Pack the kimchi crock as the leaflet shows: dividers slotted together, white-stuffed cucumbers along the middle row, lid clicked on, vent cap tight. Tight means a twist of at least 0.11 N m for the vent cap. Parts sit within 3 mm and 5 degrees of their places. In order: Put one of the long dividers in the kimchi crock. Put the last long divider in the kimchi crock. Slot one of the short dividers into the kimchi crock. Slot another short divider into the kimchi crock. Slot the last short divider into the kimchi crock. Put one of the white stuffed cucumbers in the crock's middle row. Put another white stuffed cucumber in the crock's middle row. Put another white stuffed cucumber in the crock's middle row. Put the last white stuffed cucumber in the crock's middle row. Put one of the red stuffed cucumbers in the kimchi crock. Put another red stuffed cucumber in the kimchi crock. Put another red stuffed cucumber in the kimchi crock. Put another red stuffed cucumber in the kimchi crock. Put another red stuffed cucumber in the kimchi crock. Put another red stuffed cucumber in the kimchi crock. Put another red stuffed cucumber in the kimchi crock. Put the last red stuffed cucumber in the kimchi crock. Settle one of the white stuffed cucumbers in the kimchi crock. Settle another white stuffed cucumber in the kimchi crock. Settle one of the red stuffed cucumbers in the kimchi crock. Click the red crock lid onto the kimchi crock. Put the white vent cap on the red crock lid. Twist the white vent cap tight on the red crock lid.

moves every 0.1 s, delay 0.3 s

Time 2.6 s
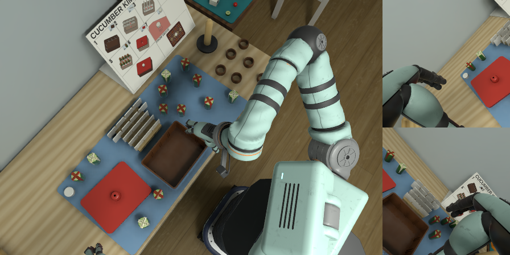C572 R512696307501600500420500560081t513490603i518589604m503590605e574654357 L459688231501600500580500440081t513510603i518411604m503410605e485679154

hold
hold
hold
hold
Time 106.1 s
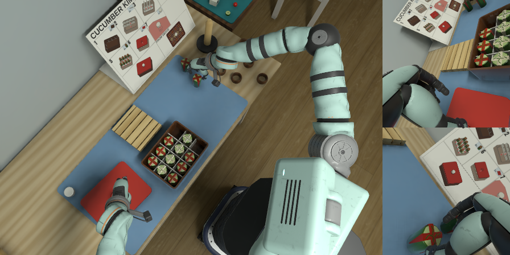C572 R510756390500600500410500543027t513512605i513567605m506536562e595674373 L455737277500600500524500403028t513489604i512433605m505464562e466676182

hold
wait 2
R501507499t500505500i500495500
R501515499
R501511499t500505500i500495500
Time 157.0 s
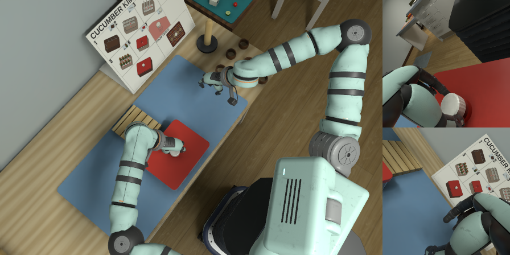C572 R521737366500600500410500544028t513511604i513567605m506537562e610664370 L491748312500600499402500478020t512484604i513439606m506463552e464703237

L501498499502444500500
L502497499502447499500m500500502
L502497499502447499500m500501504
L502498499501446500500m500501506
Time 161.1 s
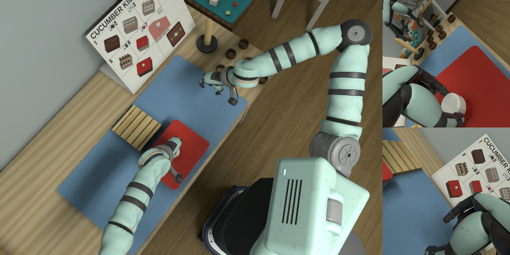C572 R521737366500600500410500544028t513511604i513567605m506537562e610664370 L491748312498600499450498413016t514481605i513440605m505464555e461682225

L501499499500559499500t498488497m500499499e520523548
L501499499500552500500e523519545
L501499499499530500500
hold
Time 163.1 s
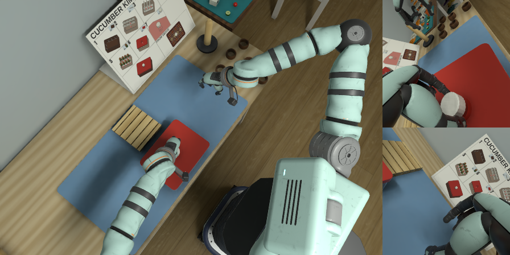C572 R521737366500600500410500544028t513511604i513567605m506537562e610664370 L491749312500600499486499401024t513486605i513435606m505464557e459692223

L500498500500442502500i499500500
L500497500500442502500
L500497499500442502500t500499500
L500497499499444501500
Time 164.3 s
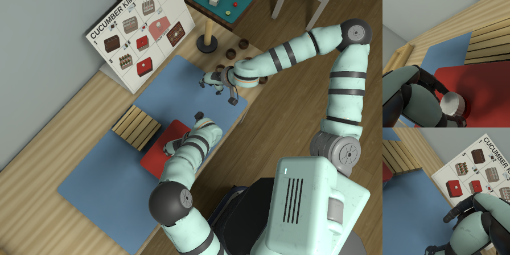C572 R521737366500600500410500544028t513511604i513567605m506537562e609664370 L491749312500600501597500525024t513486605i512435606m505463562e494660262

L501497498
hold
hold
hold
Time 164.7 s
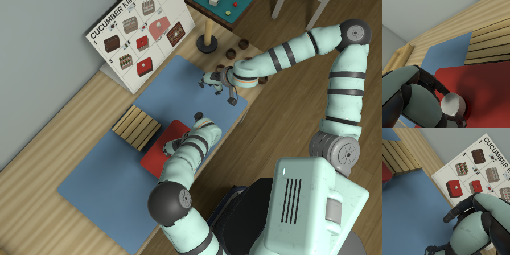C572 R521737366500600500410500544028t513511604i513567605m506537562e610664370 L491748313500600500597500525024t513486605i512435606m505463562e494660262

hold
L501499499500507500500t499497500i500503500
L500499499500517500500t499495500i500506500
L499499498500530500500t500495500i500506500
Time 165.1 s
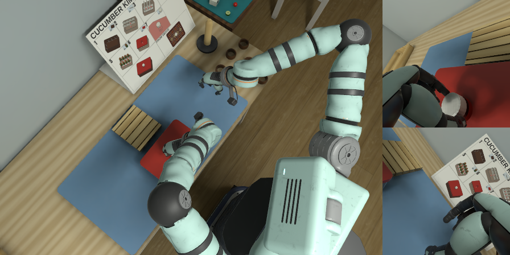C572 R521737366500600500410500544028t513511604i513567605m506537562e610664370 L491748312500600501597500525024t513486605i512435606m505463562e494660261

L500499498500541500500t500495500i500507500
L500499499500550500500t500497499i500504499
L500499499500555500500t500492498i502509498m500500498
L500499499501558500500t500487497i502514497m500500497
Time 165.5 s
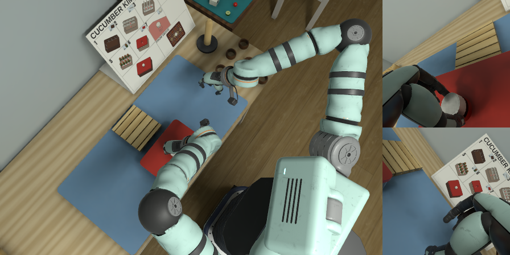C572 R521737366500600500410500544028t513511604i513567605m506537562e610664370 L491748312500600500600500491019t513482605i512439606m505463562e489660257

L500499499501558499500t500486497i502514497e464523453
L500498498500555499500t501485497i502514497m500500497
L501499498500551499500m500500497e486509472
L501499498500546499500i502514496
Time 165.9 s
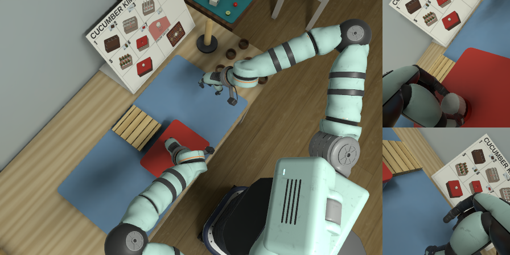C572 R521737366500600500410500544028t513511604i513567605m506537562e610664370 L491749312500600499560500420017t513482604i513440605m505463560e472668241

L500498499501541499500m500500497
L500499500501538499500e487533491
L500499500500542499500e483558493
L500499499500551499500m500500498
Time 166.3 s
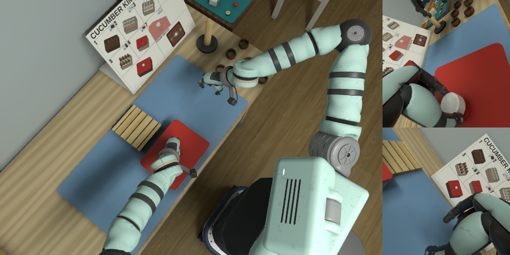C572 R521737366500600500410500544028t513511604i513567605m506537562e610664370 L491749312499600498490498401016t513481605i513440606m505463557e465671228

L500499499500557499500
L501499499500558499500
L501498499499559498500t499487497m500499498
L502498499499559499500e522523549
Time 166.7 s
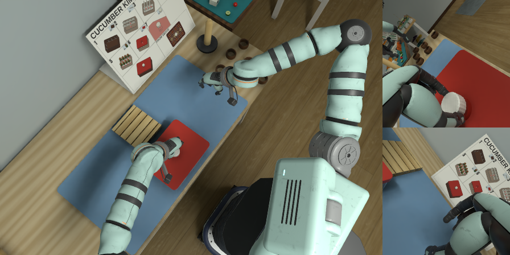C572 R521737366500600500410500544028t513511604i513567605m506537562e610664370 L491749312498600500428499430017t514481605i513440605m505463555e460689226

L502498499500545500500
L501498499500522500500e512508521
hold
hold
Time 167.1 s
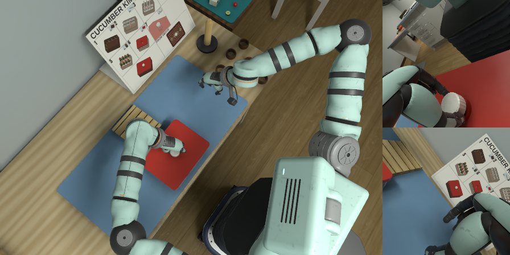C572 R521737366500600500410500544028t513511604i513567605m506537562e610664370 L491749312500600501400500509017t513481605i513440605m505462553e466701243

hold
L501498499499492500500t499493499i501507499
L501498499499483500500t500501500i500501500
L501498498500470500500i500499500
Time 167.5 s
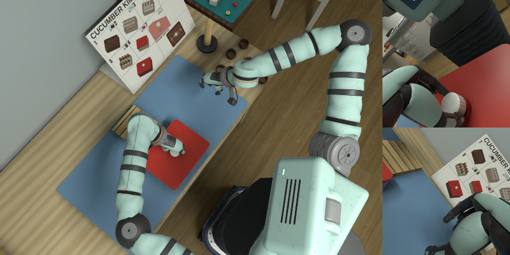C572 R521737366500600500410500544028t513511604i513567605m506537562e610664370 L491749312500600501402500520017t513481605i513440605m505462552e468703247

L501498498500459501500t501501500i500498500
L500499498500450501500t501501500i500497500
L500499499501444500500t501502500i500497500e486490460
L500499499502442500500t501502500i500497500
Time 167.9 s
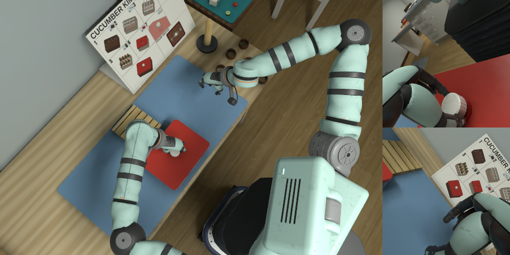C572 R521737366500600500410500544028t513511604i513567605m506537562e610664370 L491749312499600499401499486020t513484605i513439605m505462552e465703242

L500498498502442500500t500502500i500499500m500501503
L501498498501445499500m500501505
L502498499501448499500
L501498500501448500500t499500500m500500505
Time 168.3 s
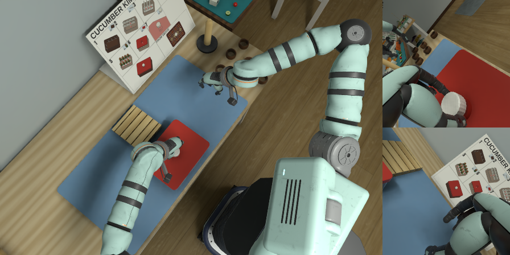C572 R521737366500600500410500544028t513511604i513567605m506537562e610664370 L491749312498600499445498417024t514485605i513436605m505462552e460698226

L500498500501445501500m500500505
L500498499501443501500m500500505
L500498500501442501500
L500498500500441502500
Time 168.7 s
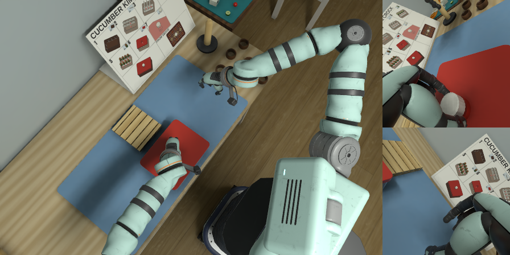C572 R521737366500600500410500544028t513511604i513567605m506537562e610664370 L491749312501600499522498402024t513486605i513436605m505463558e460687225

L500498499499441502500e538468552
L500497499499444502500
L501498498498448502500e553464543
L501498498498456501500e564457538
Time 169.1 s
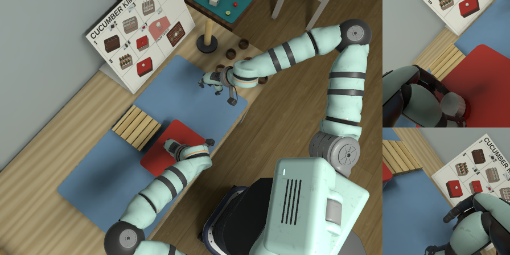C572 R521737366500600500410500544028t513511604i513567605m506537562e610664370 L491749312502600500589499454024t513486605i513436605m505463562e468679242

L500495499500475502500e545472522
Le516492507
hold
hold
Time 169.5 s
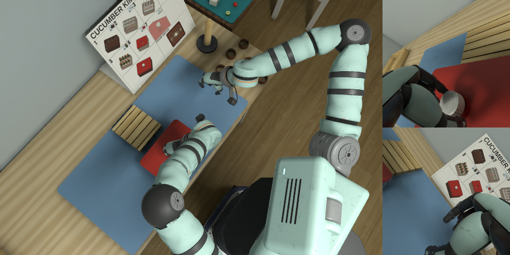C572 R521737366500600500410500544028t513511604i513567605m506537562e610664370 L491750312501600499598499518024t513486605i513436605m505463562e490663260

L499498499500500500500
Lt500497500i500501500
L501498499500506500500t500493500i500505500
L501499499500514500500
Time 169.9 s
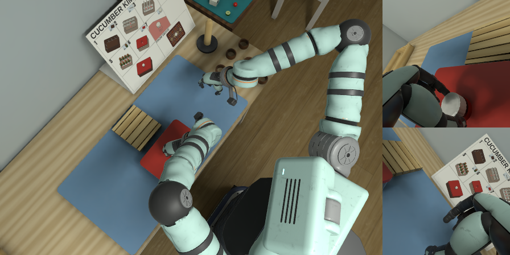C572 R520737366500600500410500544028t513511604i513567605m506537562e609664370 L491749312500600500597500525024t513486605i513436605m505463562e494660262

L500499498500525500500t500494500i500505500
L499499498500537500500t500498499i500503499
L500499498500548499500t500492498i501507499m500500499
L500499498500555499500t500487496i501512497m500500497
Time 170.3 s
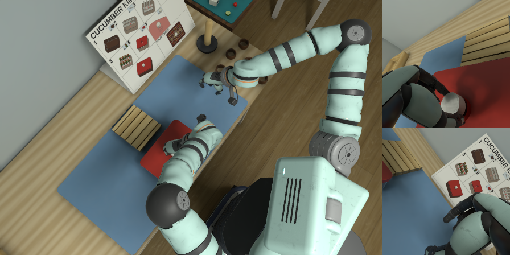C572 R521737366500600500410500544028t513511604i513567605m506537562e610664370 L491749313500600500599500510018t513482605i513438606m505463562e493660261

L500499499501557500500t500485496i502514497
L500499499501558500500i502514497m500500497
L500499499500556499500m500500497e472521458
L500499498500552499500e484510469
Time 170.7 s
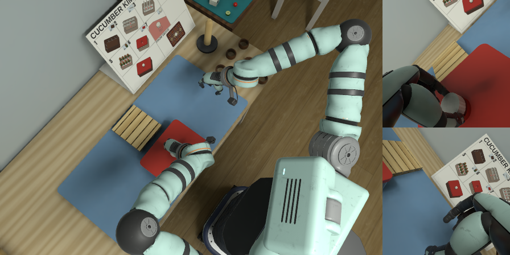C572 R521737366500600500410500544028t513511604i513567605m506537562e610664370 L491749312500600499580499440017t513481605i512440605m506463561e478664247

L500499498500548499500m500500497e493500482
L500499499501543499500
L500499500501539499500e488526489
L500499500500540499500m500500498e482555491
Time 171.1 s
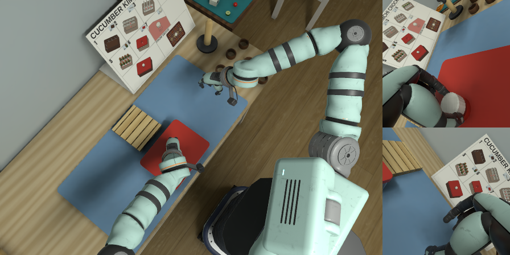C572 R521737366500600500410500544028t513511604i513567605m506537562e610664370 L491749312499600499520499402016t513480604i513440605m506463558e466671230

L499499500500548499500
L500499499500555499500
L501499499500559498500m500499498
L501499500499559498500
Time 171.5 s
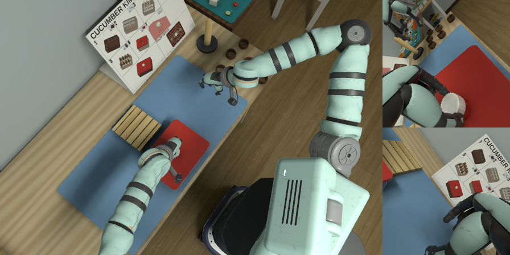C572 R521737366500600500410500544028t513511604i513567605m506537562e610664370 L491749312498600499451498413017t513481604i513440605m506463555e462681226

L502498500499559499500e521524548
L502498499500552500500e523520544
L501499499500530500500
hold
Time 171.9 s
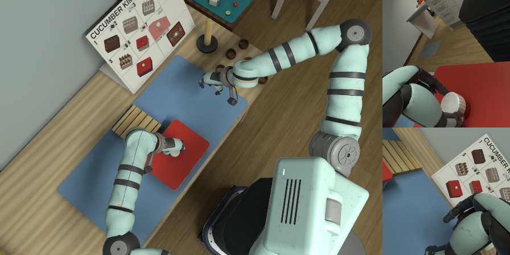C572 R521737366500600500410500544028t513511604i513567605m506537562e610664370 L491749312500600500402500482017t514480604i513440605m506462553e463698236

hold
hold
L502498499500492500500t499491498i501509498
L502498499500483500500t500498500i500502500
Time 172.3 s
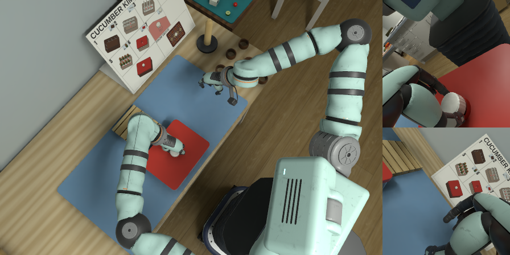C572 R521737366500600500410500544028t513511604i513567605m506537562e610664370 L491749312500600500402500520017t514481604i513440605m506462553e469703247

L501498499500471500500t500501500i500499500
L501498499500459500500i500498500
L501499499500450500500t501501500i500497500
L500499498501444500500t501501500i500497500
